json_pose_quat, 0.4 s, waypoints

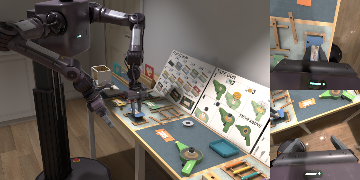R 420 -333 145, 44 25 -86, 50 -86 0, 110. L 455 -43 56, 9 -10 -99, -70 -71 1, 25. Camera 899 -1435 771, -29 88 -38, 95 31 0
{"right": {"position": [0.420, -0.333, 0.145], "rotation": [0.067, -0.932, -0.251, -0.252], "gripper": 0.110}, "left": {"position": [0.455, -0.043, 0.056], "rotation": [0.028, 0.923, -0.378, 0.060], "gripper": 0.025}}

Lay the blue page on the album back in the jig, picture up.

{"right": {"rotation": [0.066, -0.932, -0.252, -0.252]}, "left": {"position": [0.454, -0.043, 0.035], "rotation": [0.024, 0.923, -0.378, 0.061], "gripper": 0.023}}
